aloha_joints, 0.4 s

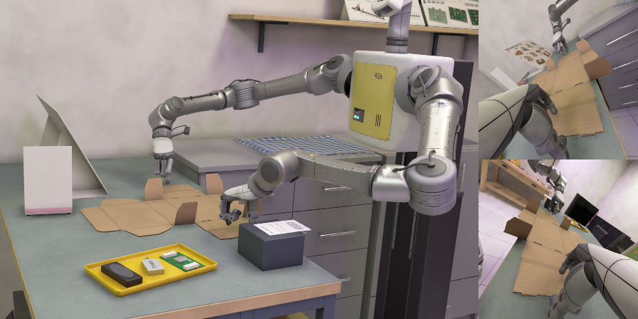R joints 47 59 -48 81 112 -62 -60, 659 -320 21, -2 12 -99, 25 96 11, 27, tips 15 21 122, 16 81 124, 6 47 81, -11 43 71. L joints 37 53 -50 113 68 -48 -4, 597 151 21, 1 -13 -99, -49 86 -12, 28, tips 15 -20 122, 17 -81 123, 7 -47 80, -11 -43 71. Torso joints 741. Base. Camera 1139 1469 522, -37 -90 -22, -93 36 6
[0.652, 0.933, -0.866, 1.970, 1.190, -0.843, -0.071, 0.27, 0.015, -0.020, 0.122, 0.017, -0.081, 0.123, 0.007, -0.047, 0.080, -0.011, -0.043, 0.071, 0.818, 1.037, -0.843, 1.415, 1.952, -1.077, -1.042, 0.26, 0.015, 0.021, 0.122, 0.016, 0.081, 0.124, 0.006, 0.047, 0.081, -0.011, 0.043, 0.071, 0.741, 0.000, 0.000, 0.000]

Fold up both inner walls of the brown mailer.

[0.655, 0.932, -0.867, 1.967, 1.190, -0.843, -0.072, 0.27, 0.015, -0.020, 0.123, 0.017, -0.081, 0.123, 0.007, -0.047, 0.081, -0.011, -0.044, 0.070, 0.820, 1.034, -0.843, 1.415, 1.950, -1.076, -1.040, 0.26, 0.015, 0.021, 0.122, 0.016, 0.081, 0.124, 0.006, 0.048, 0.081, -0.011, 0.043, 0.071, 0.741, 0.000, 0.000, 0.000]
